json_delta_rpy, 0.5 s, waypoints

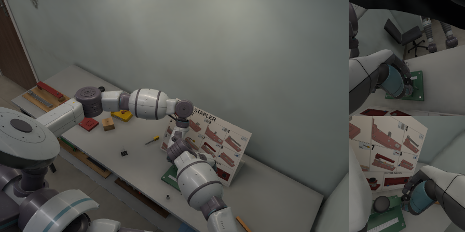R 667 -330 114, -1 -1 -100, 75 -66 0, 22, tips 22 36 153, 34 79 155, 8 78 155. L 671 -171 114, 0 0 -100, 92 40 0, 22, tips 22 -36 153, 34 -78 154, 9 -79 154. Base. Camera -37 -653 1250, 58 40 -71, 58 -82 1

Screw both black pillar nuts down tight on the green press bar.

{"right": {"position": {"x": -1.3, "y": -0.7, "z": 1.5}, "rotation": {"roll": 0.6, "pitch": -0.4, "yaw": 47.8}, "grip": 0.28, "thumb": {"thumb_x": -1.1, "thumb_y": -4.2, "thumb_z": 0.0}, "index": {"index_x": 0.0, "index_y": 7.1, "index_z": 0.0}, "middle": {"middle_x": 0.0, "middle_y": 5.4, "middle_z": 0.0}}, "left": {"position": {"x": -0.8, "y": 0.8, "z": 1.0}, "rotation": {"roll": -0.1, "pitch": 0.4, "yaw": 48.0}, "grip": 0.28, "thumb": {"thumb_x": -0.3, "thumb_y": 4.3, "thumb_z": -1.0}, "index": {"index_x": 0.0, "index_y": -6.4, "index_z": 0.0}, "middle": {"middle_x": 0.0, "middle_y": -5.5, "middle_z": 0.1}}, "base": {"forward": 0.1, "left": -0.1, "turn_left": 0.0}}
